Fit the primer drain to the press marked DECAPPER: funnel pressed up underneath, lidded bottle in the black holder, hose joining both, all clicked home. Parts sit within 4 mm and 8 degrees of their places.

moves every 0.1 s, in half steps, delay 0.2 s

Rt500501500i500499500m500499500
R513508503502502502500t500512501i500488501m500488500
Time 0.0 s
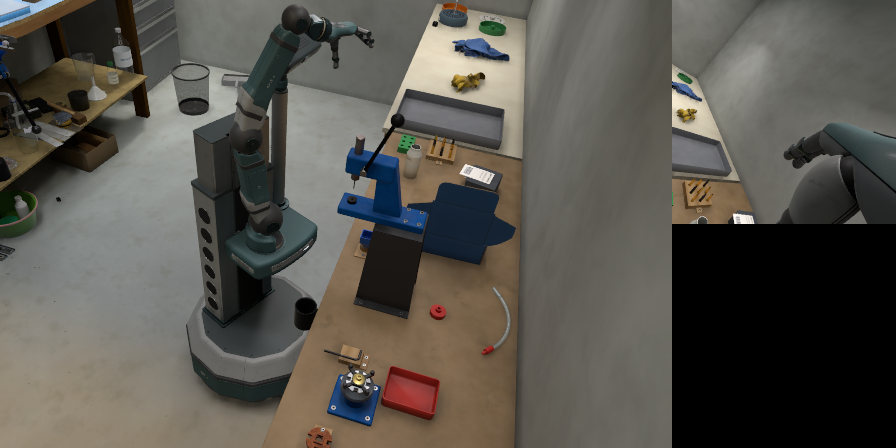C541 R530664626541588526579452539096t515488623i521606624m504606625e457714581

R537522508505508505500t500511501i500486501
R563538514508512508500t500514501i500487500m500488500
R583550520510514510500t500506500i500495500m500495500
R591558522513516511500t500505500i500496500m500495500
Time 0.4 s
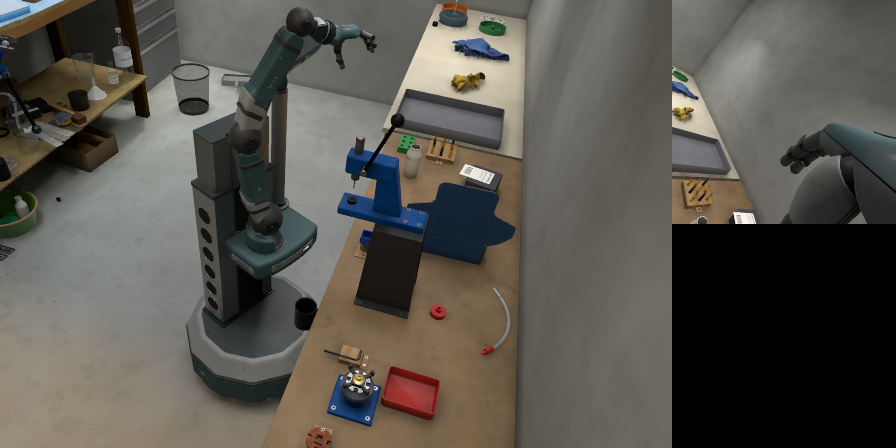C541 R535667627539588526581453535081t515499624i521593625m504596625e456714581

R593564520515516511500t500503500m500495500
R588568517514516507500t500509500i500493500m500497500
R584574516516516507500t500501500i500499500m500499500
R579580513517514504500t500510500i500494500m500496500
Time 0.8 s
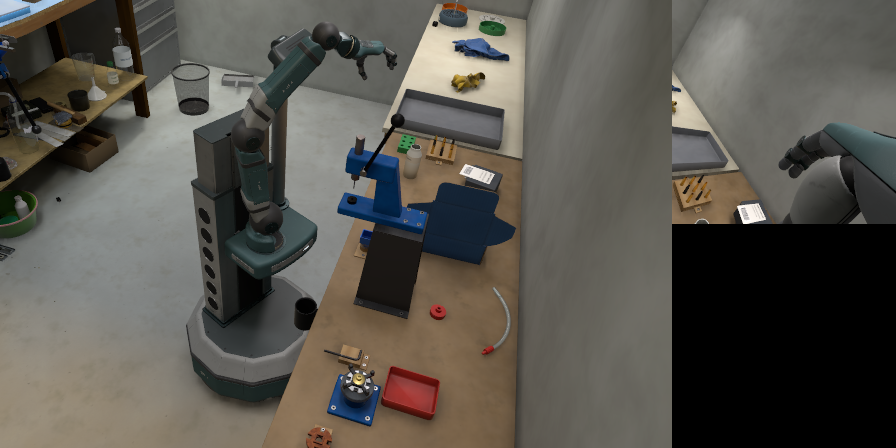C541 R554680632535589530588458521068t515505624i521588625m504589625e458713583

R574586512517514502500t500497500i500503500m500499500
R567590507518514500500t500497500
R565594506518514500500
R560596503520514499500i500501500
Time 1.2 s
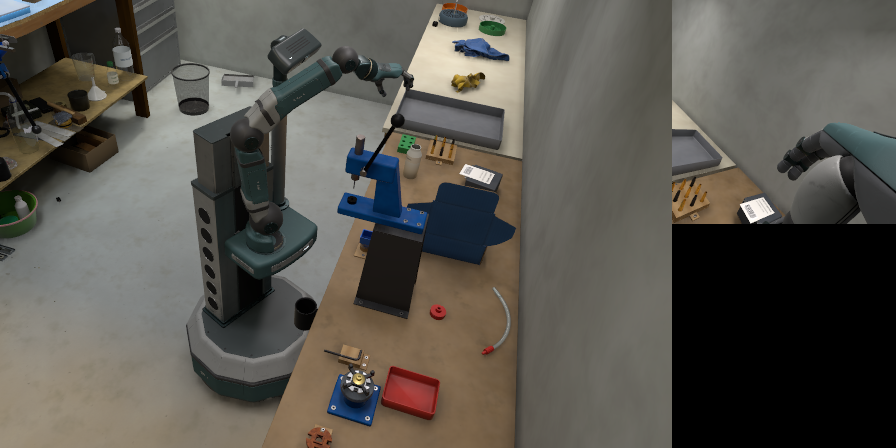C541 R570696636536586537591459507061t515510625i521585625m504587625e457713583

R556600502520512497500
R549604499521512495500
R544606496521512495500
R540608495521512495500
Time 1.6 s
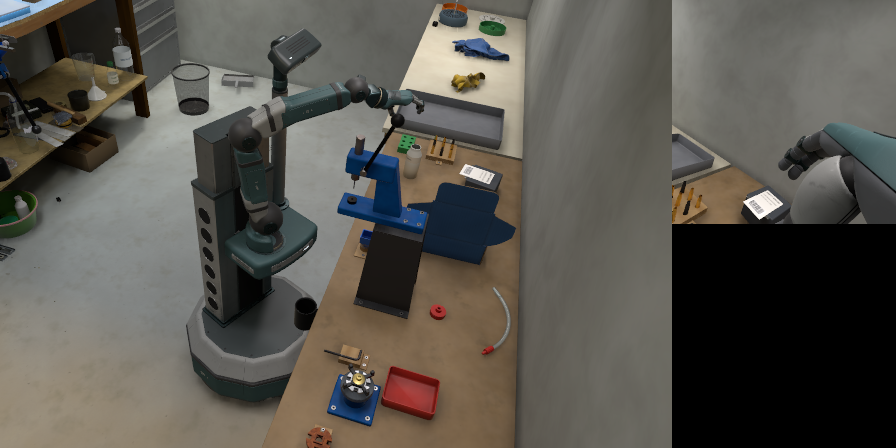C541 R582717637540579545591458493066t515507625i521587625m504587625e456714583

R537610493523512495500
R533612490523512493500
R526612490523510493500
R522610489522510491500
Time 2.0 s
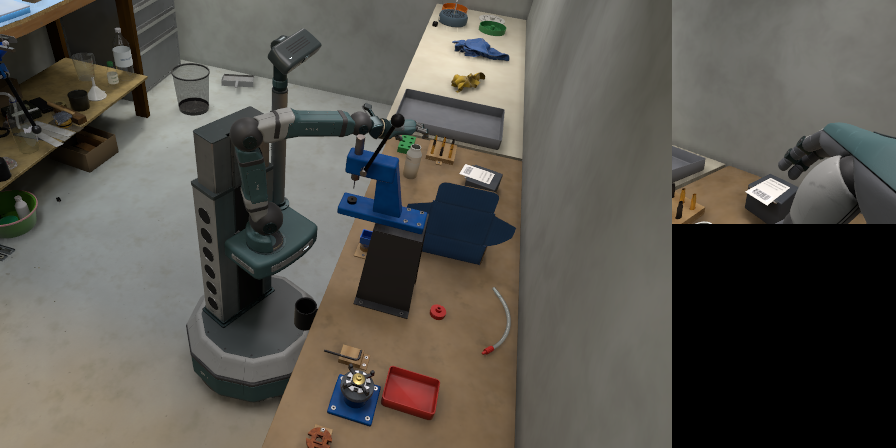C541 R591740637547569554588457478066t515507625i521587625m504587625e457713584

R520608489524508490500
R516594490521508491500
R512570491515506494500
R509542494509504496500
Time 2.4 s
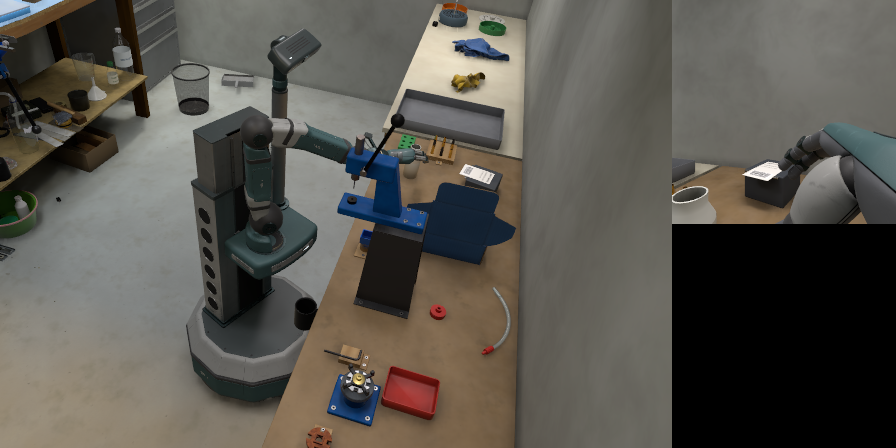C541 R595762635555556562583457465066t515507625i521587625m504587625e464712587

hold
R500502500500500500500
hold
hold
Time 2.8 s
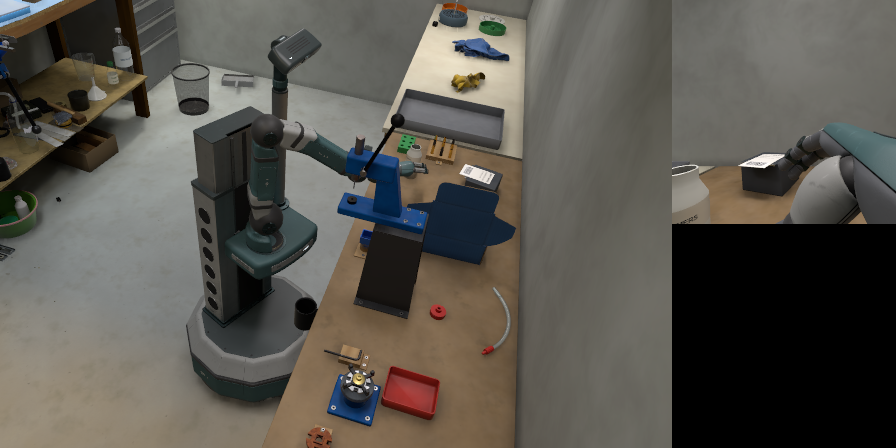C541 R597769634557551564582457461066t515506625i521587625m504587625e471712589

R502498500
R500490500e500492500
R500482498e500482500
R500474498e500472500
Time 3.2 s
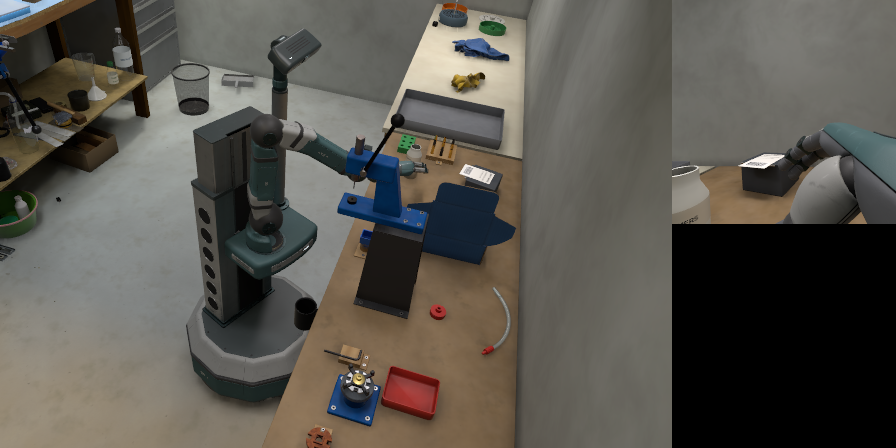C541 R597769634557552564582457461066t515506625i521587625m504587625e471712589

R500466500e502464500
R500458500e500458500
R500450500e498456498
R500448500e496458499
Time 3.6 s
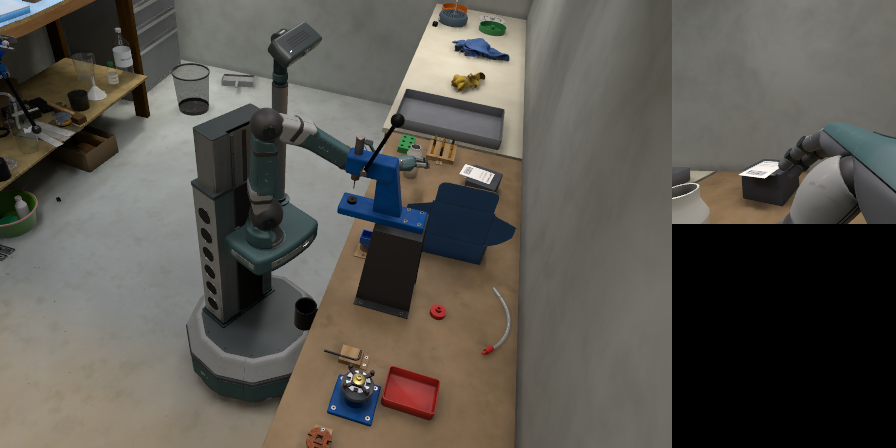C541 R597763634557552563582457461066t515506625i521587625m504587625e471707589

R500452500e498458498
R500454500e498458498
R500458500e500458500
R500458500e500458500
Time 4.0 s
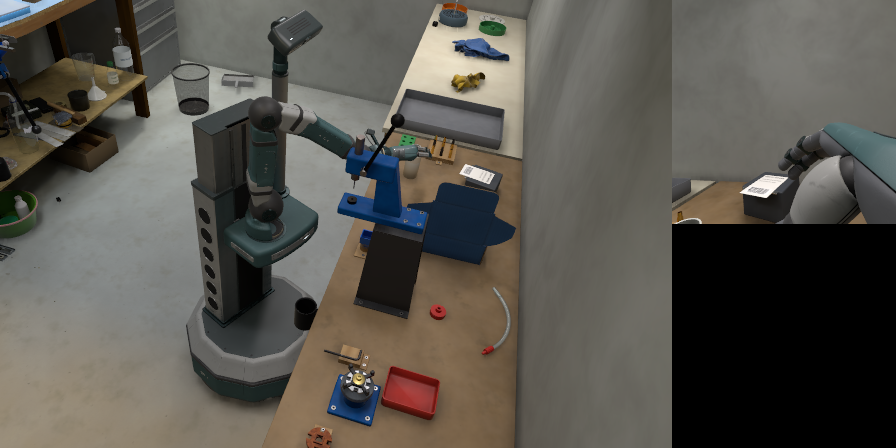C541 R597752634557552563582457461066t515506625i521587625m504587625e470698588

R500458500e500458500
R500458500e500458500
R500460500e500458500
R500462500e502458500
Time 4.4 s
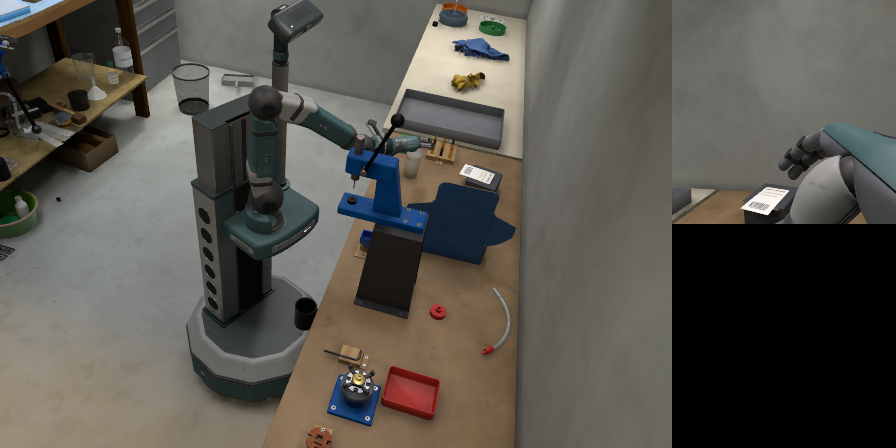C541 R597743634557552563582457461066t515506625i521587625m504587625e470689588

R500458500e500458500
R500458498e500458500
R500458498e500458500
R500456500e500458500
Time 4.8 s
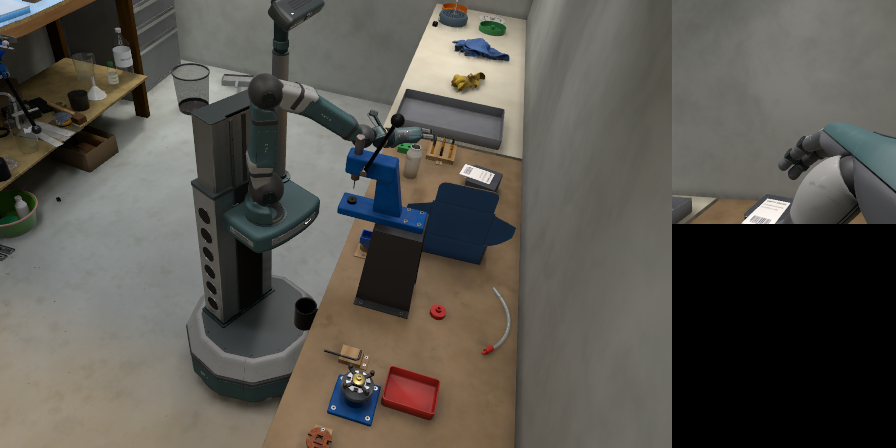C541 R597735634557552564582457461066t515506625i521587625m504587625e470680588

R500458500e500458500
R500460500e500458500
R500458500e500458500
R500458500e500458500
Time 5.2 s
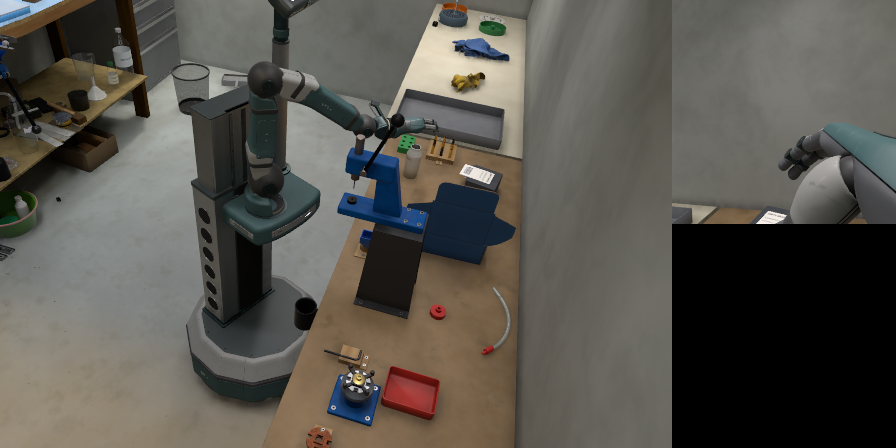C541 R597726634557552563582457461066t515506625i521587625m504587625e470672588

R498458500e500458500
R500460500e500458500
R500458500e500458500
R500458500e500458500
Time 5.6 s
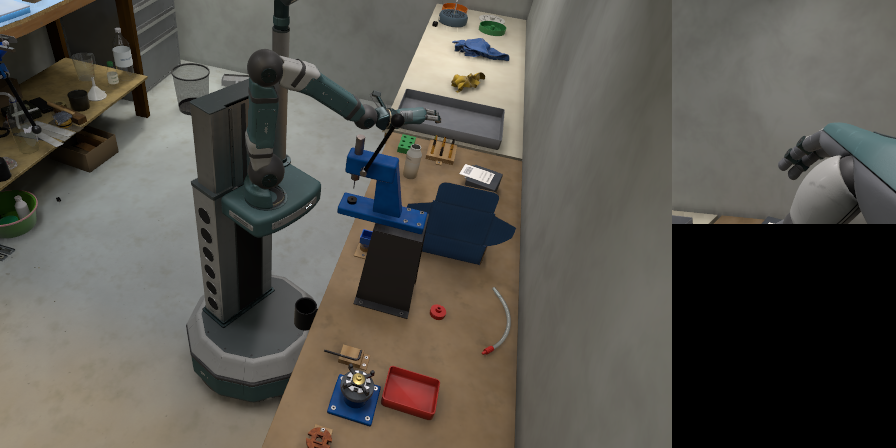C541 R597717634557552564582457461066t515506625i521587625m504587625e470663588

R500456498e500458500
R500458500e500458500
R500460500e500458500
R500460500e500458500
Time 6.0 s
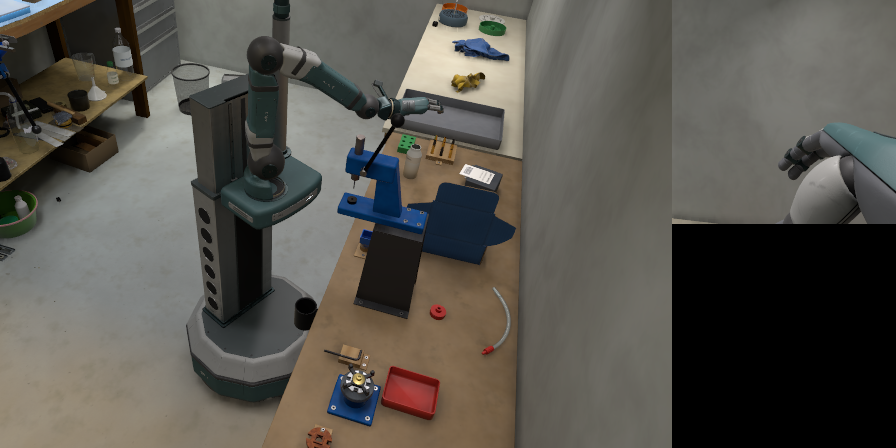C541 R597708634557552563582457461066t515506625i521587625m504587625e470654588

R500462500e502458500
R500466500e504458501
R500476500e507464503
R500486500e504478501
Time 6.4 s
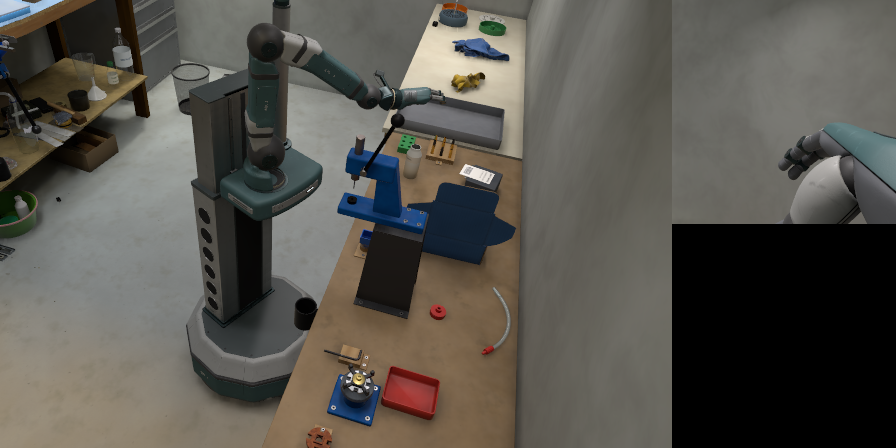C541 R597700634557552563582457461066t515506625i521587625m504587625e470645588

hold
hold
hold
hold
hold
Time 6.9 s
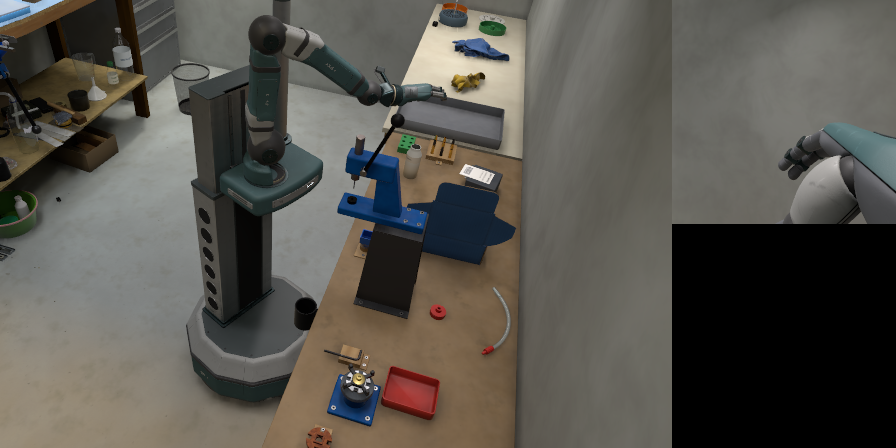C541 R597698634557552564582457461066t515506625i521587625m504587625e471640589

hold
R500498498 B497500495
B492500488
R498498500 B486500479
R498498500 B481500471
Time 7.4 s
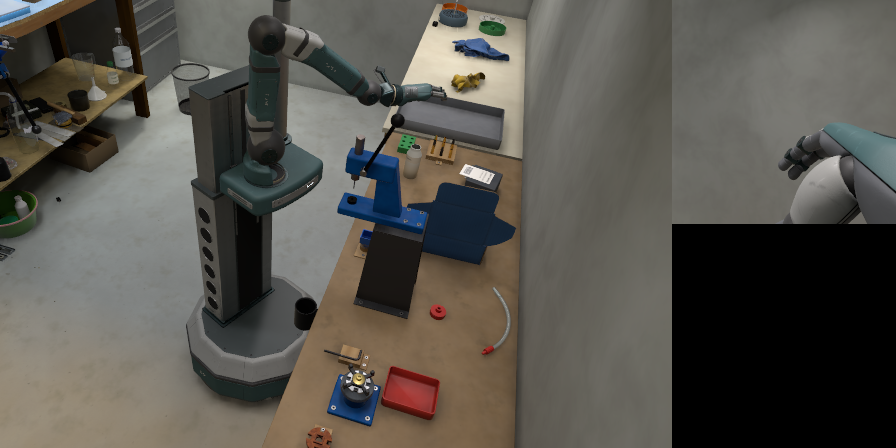C541 R597698633558552563581457460066t515506625i521587625m504587625e471640589

B476501462
B470501454
B465502449
R498500500500500500500 B461502443
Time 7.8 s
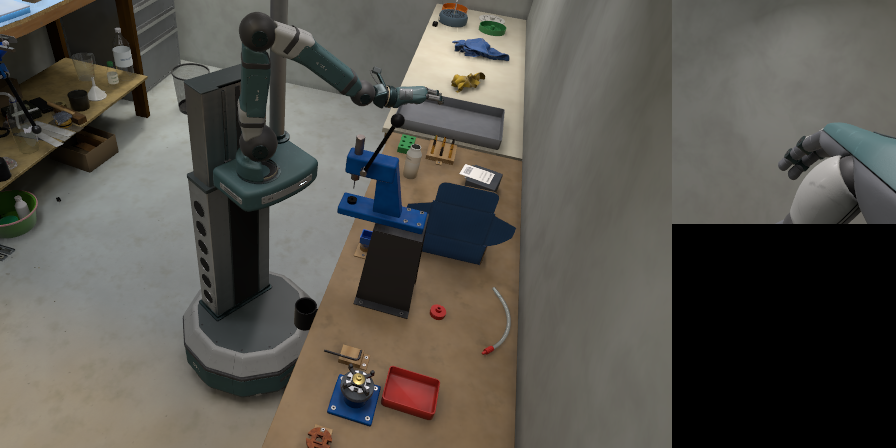C541 R593698626563552557577457453066t515506625i521587625m504587625e464640593

B458502436
B454503431
R500498500 B451503426
B448504422
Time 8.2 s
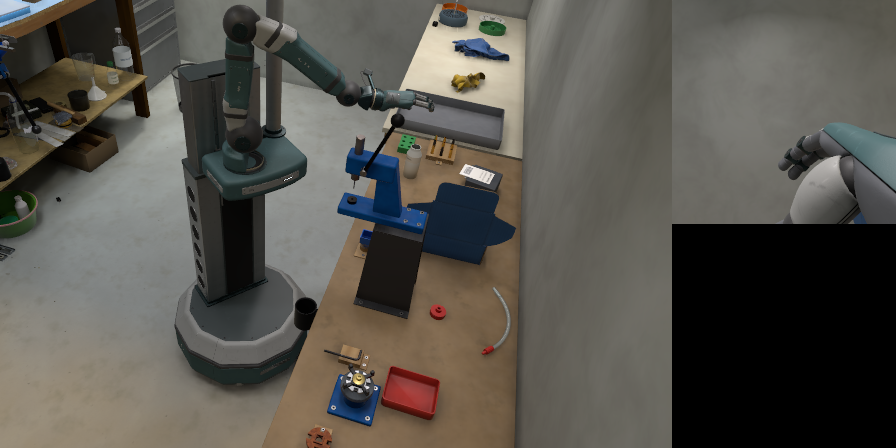C541 R585698615572552546568457440066t515506625i521587625m504587625e452640604

B446504419
R500500498 B445505416
B444505416
B442505415
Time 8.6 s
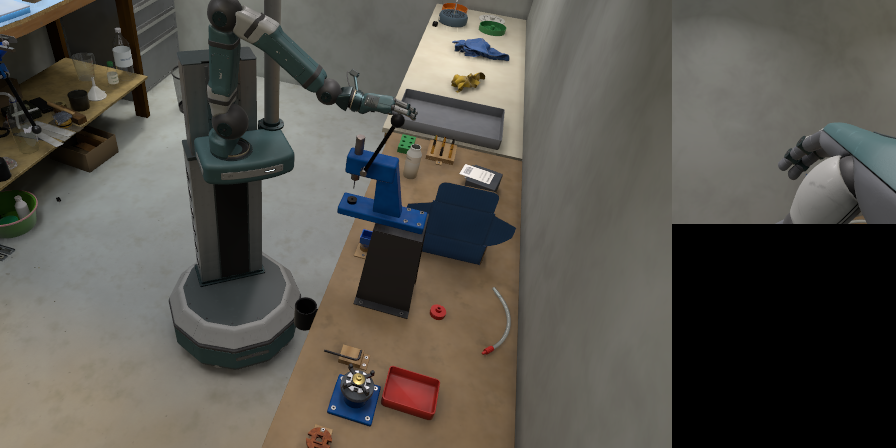C541 R570697602581552528552457426066t515506625i521587625m504587625e439640621

R500500500500500500500 B442505416
B443505416
B445505417
B446505420
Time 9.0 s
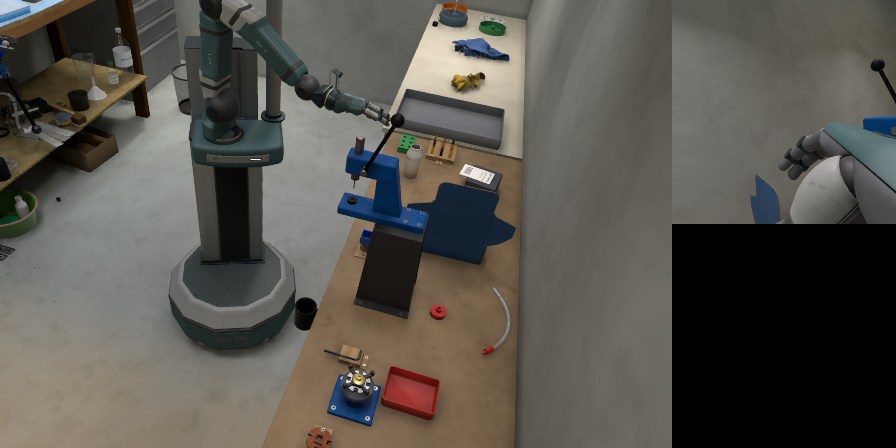C541 R552697592585552506532457416066t515506625i521587625m504587625e430640643

B448504423
B451504428
B454504432
B457503437
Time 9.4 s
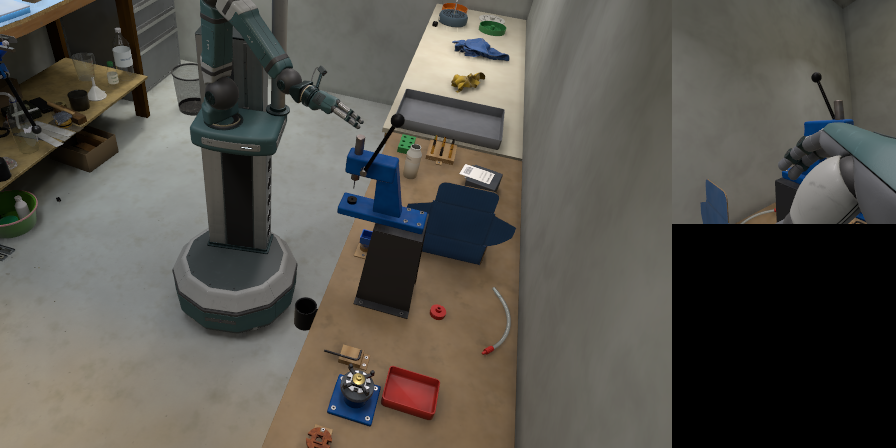C541 R533697588584552486512457410066t515506625i521587625m504587625e426640666

B462503445
R502500500 B466503450
B471502457
B475502466
